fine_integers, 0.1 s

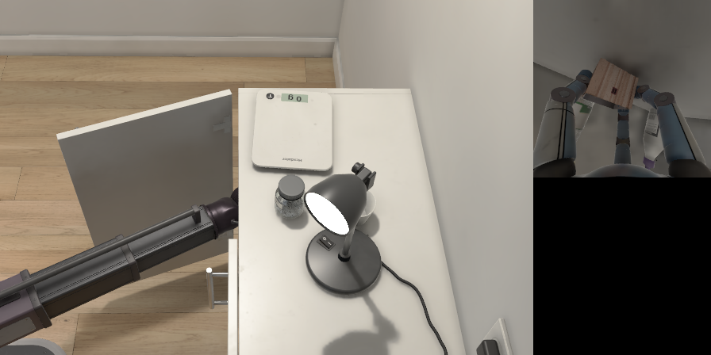R 413 -860 38, -2 -68 -73, 100 -4 2, 44, tips 0 -57 153, 13 11 147, -14 10 148. Camera -421 -667 1474, 59 -4 -81, -3 -100 3
41282,-85965,3831,18274,17394,-7023,4442,0,-5654,15326,1286,1116,14722,-1355,1038,14755

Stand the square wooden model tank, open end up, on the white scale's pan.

41547,-81980,6346,16826,16859,-7790,2955,0,-4257,15358,1033,303,14456,-1175,260,14538
